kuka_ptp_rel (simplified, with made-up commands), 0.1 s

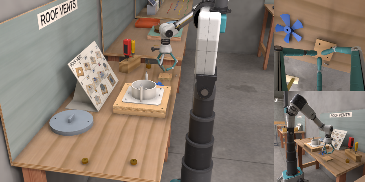R joints 65 103 -103 120 77 -56 122, 267 -567 37, -2 3 -100, -21 -98 -3, 15, tips 0 -14 168, 12 7 168, -12 7 168. Torso joints 475. Base. Camera 9 1378 850, 20 -88 -43, -97 -23 0

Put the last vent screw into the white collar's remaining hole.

PTP_REL {A1 -0.47, A2 1.38, A3 -0.56, A4 -1.00, A5 0.82, A6 1.38, A7 0.83}
